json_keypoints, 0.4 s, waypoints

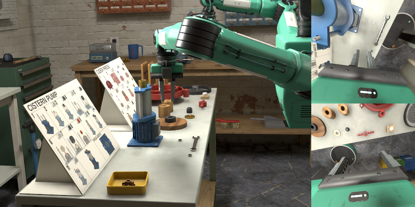R 432 -546 321, 0 0 -100, 0 -100 0, 110. L 536 100 194, 1 1 -100, -99 -12 -1, 24. Base. Camera 293 1576 521, 19 -96 -23, -98 -18 -4
{"right": {"points": [432.1, -546.8, 440.8, 431.7, -481.5, 321.0, 431.8, -611.5, 320.6]}, "left": {"points": [535.0, 98.7, 313.7, 514.0, 97.0, 193.5, 557.6, 102.3, 193.8]}, "base": [0.0, 0.0, 0.000]}

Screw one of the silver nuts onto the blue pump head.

{"right": {"points": [431.5, -546.1, 441.4, 431.2, -481.0, 321.4, 431.2, -611.0, 321.3]}, "left": {"points": [461.8, 157.2, 180.9, 441.2, 153.3, 60.7, 484.2, 161.8, 61.0]}}
